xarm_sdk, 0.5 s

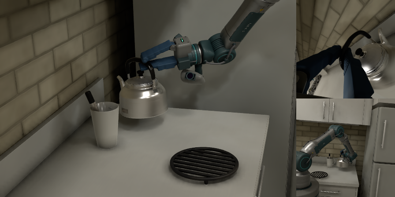R 312 719 209, -45 88 -12, 35 5 -94, 14. Camera -1056 277 625, 90 28 -34, 29 -96 -3
arm.set_servo_cartesian([311.5, 719.1, 208.5, -97.3, -19.1, 29.7])
arm.set_gripper_position(132)

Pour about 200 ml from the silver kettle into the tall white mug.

arm.set_servo_cartesian([232.9, 648.8, 241.2, -99.6, -15.3, 37.2])
arm.set_gripper_position(1)
